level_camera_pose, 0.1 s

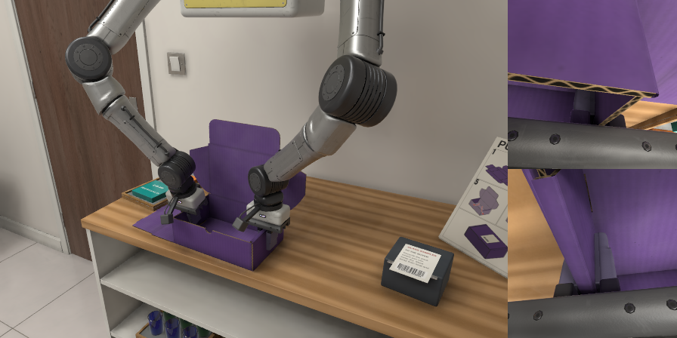R 31 544 833, 0 100 0, -86 0 51, 9. L -175 546 955, 14 96 24, -86 0 51, 3. Base. Camera 581, 0 38 92, 100 1 0
R508636458500600500414500551009 L456637489514596524414500551003 B500500500

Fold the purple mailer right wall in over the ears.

R507640459500600500414499551024 L456637489514596524414500551024
